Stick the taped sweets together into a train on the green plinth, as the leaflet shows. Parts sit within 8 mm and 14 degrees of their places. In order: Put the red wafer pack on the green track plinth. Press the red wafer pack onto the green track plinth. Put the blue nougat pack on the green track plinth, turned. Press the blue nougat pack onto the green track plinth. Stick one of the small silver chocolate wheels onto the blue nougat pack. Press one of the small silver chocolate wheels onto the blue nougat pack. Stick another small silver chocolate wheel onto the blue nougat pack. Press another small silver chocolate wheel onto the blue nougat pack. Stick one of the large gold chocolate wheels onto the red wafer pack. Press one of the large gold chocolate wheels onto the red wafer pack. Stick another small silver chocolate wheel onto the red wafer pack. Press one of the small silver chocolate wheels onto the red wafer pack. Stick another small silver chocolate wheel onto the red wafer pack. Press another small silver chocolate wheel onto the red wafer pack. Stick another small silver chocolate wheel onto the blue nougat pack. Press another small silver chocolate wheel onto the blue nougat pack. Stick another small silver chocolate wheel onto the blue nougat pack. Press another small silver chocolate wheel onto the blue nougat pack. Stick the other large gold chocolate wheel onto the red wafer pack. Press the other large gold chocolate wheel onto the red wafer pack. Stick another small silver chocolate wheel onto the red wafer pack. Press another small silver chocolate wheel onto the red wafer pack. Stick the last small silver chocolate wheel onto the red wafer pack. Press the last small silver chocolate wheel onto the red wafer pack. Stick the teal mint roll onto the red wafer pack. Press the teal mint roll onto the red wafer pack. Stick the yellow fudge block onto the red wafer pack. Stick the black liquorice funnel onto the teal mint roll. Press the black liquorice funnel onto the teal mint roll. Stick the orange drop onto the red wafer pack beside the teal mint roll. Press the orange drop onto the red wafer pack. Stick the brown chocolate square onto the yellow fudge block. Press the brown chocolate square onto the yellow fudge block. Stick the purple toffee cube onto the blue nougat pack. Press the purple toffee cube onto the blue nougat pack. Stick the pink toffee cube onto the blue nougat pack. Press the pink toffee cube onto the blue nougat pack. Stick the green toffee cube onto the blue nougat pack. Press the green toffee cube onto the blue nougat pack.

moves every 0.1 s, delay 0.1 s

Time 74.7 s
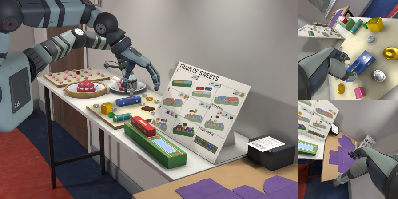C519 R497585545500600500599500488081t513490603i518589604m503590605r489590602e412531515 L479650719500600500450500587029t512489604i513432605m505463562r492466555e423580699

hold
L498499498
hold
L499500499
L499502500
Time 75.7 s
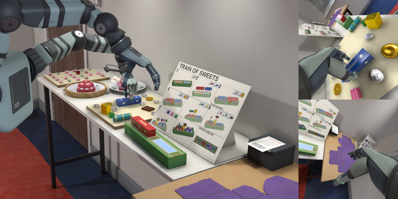C519 R497585545500600500599500488081t513490603i518589604m503590605r489590602e412531515 L479655720500600500450500587029t512489604i513432605m505463562r492466555e423583700

L498507499t500495500i500505500
L499504499t500495500
L499501499500500500500t500495500i500505500
Lt500496500i500505500
Lt500496500i500505500
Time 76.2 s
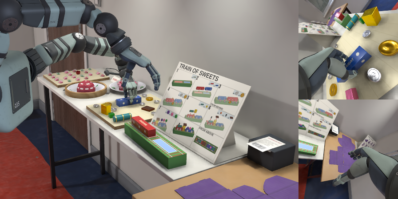C519 R497585545500600500599500488081t513490603i518589604m503590605r489590602e412531515 L479659720500600500450500587021t513484604i513438605m505463562r492466555e422585700

Lt500499500i500501500
Lt500497499i500504499
L499495498t501492498i501508498m500500498r500500498
L500487494t501489498i501511498m500500497
L502479487500498500500i501510498r500500497
L505475475500496500500t500489498i501511498m500500497
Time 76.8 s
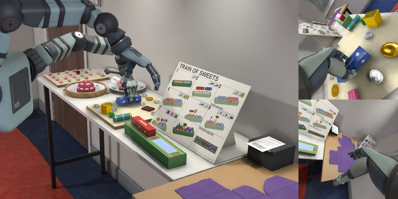C519 R498585545500600500599500488081t513490603i518589604m503590605r489590602e412531515 L480656718500600500450500587017t513482604i513441605m505463560r492466554e422584700

L508475464500492500500r500500498
L511476455500487500500m500500497r500500498
L512478451500483500500t501489498r500500498
L513479449500481500500
L514480447500480499500m500500498r500499498
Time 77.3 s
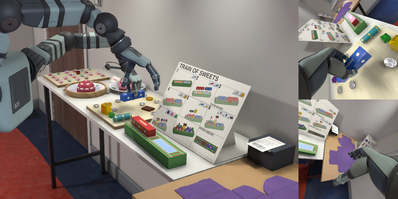C519 R497585545500600500599500488081t513490603i518589604m503590605r489590602e412531515 L486644698499600500433500574017t512481604i513441605m505463556r492466550e410585705

L514482445500480499500
L514484445500480500500
L514486445499480500500m500499498r500499498e514482494
L514487444499480500500e521475490
L514490445499480500500
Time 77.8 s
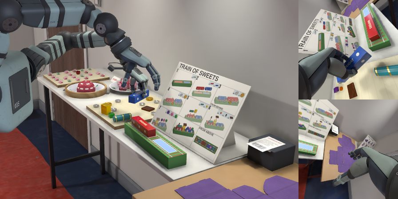C519 R497585545500600500599500488081t513490603i518589604m503590605r489590602e412531515 L494636670500600500411500546017t513481604i513441605m505462554r492465548e410584705

L515491444500480500500
L514493444500480500500
L514494444499479500500
L514497444499479500500
L515499444500480499500
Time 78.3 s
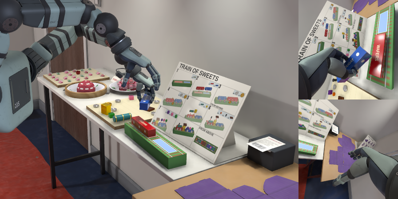C519 R498585545500600500599500488081t513490603i518589604m503590605r489590602e412531515 L502632642499600501401499511017t513481604i513441605m505462553r492464547e428565691

L515500444500480499500
L515502444499480500500
L514504444499480500500
L514506445500480499500
L514509445500480499500
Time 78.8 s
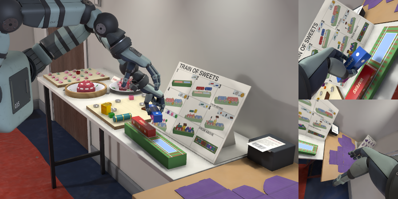C519 R498585545500600500599500488081t513490603i518589604m503590605r489590602e412531515 L511633613500600500403500476017t513481604i513441605m505462553r492464547e448555656

L513513447500482499500
L511518454500487500500
L508521465500492500500
L505520481500496499500
L502515492
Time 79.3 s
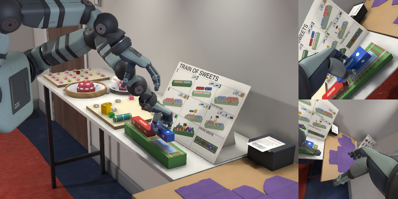C519 R497585544500600500599500488081t513490603i518589604m503590605r489590602e412530515 L518642590499600500412500453017t513481604i513441605m505462553r492464547e455564621

L500508498
L499504500500500500500
hold
hold
hold
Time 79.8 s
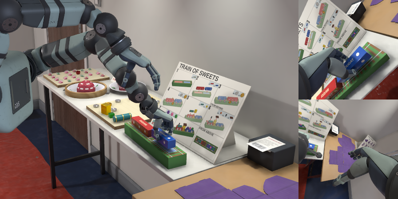C519 R497585544500600500599500488081t513490603i518589604m503590605r489590602e412530515 L518646589500600501412500452017t513481604i513441605m505462553r492464547e456567618

hold
hold
hold
L499499501
L499499502
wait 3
L501503502500499498500
L502506504500499497500
